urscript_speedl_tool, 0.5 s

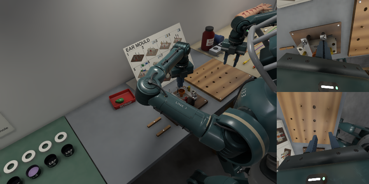R 421 615 842, 0 100 0, 82 0 -58, 38. L 150 662 755, 1 100 0, 97 -1 24, 3. Base. Camera 751, -7 67 73, 99 10 0

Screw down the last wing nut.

speedl(in_tool([0.000, 0.000, 0.000, 0.00, 0.00, 0.00]), a=5) # right
rq_move(167) # right
speedl(in_tool([0.000, -0.003, 0.000, -0.01, 0.00, 0.30]), a=5) # left
rq_move(255) # left
set_base([0.000, 0.000, 0.000])
